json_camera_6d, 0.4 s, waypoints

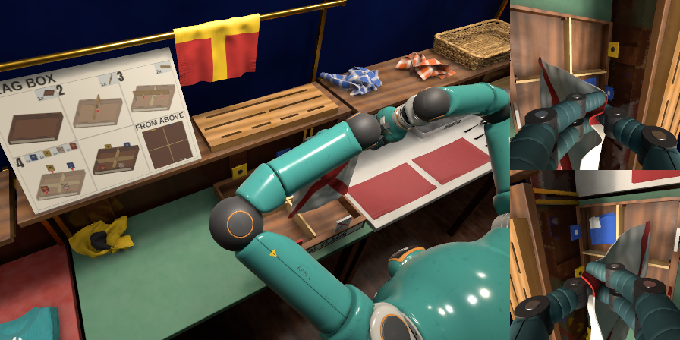R 311 -90 918, -29 22 93, 38 92 -10, 0, tips 0 -4 145, 12 0 146, -12 2 146. L 139 -28 849, -29 20 94, -37 -92 8, 0, tips 0 6 146, 12 1 145, -12 -1 147. Base. Camera 1795, 2 -70 -71
{"right": {"position": [0.311, -0.090, 0.918], "rotation": [0.878, -0.323, 0.353, 0.377, 0.921, -0.095], "gripper": 0.000, "thumb": [0.000, -0.004, 0.145], "index": [0.012, 0.000, 0.146], "middle": [-0.012, 0.002, 0.146]}, "left": {"position": [0.139, -0.028, 0.849], "rotation": [-0.882, 0.328, -0.339, -0.374, -0.924, 0.079], "gripper": 0.000, "thumb": [0.000, 0.006, 0.146], "index": [0.012, 0.001, 0.145], "middle": [-0.012, -0.001, 0.147]}, "base": [0.000, 0.000, 0.000]}

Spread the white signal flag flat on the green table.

{"right": {"position": [0.310, -0.090, 0.918], "rotation": [0.878, -0.323, 0.352, 0.378, 0.921, -0.096], "gripper": 0.000, "thumb": [0.000, 0.023, 0.127], "index": [0.012, -0.022, 0.133], "middle": [-0.012, -0.019, 0.134]}, "left": {"position": [0.138, -0.028, 0.850], "rotation": [-0.882, 0.329, -0.338, -0.374, -0.924, 0.079], "gripper": 0.000, "thumb": [0.000, -0.022, 0.127], "index": [0.012, 0.021, 0.134], "middle": [-0.012, 0.022, 0.133]}, "base": [0.007, 0.043, 0.000]}
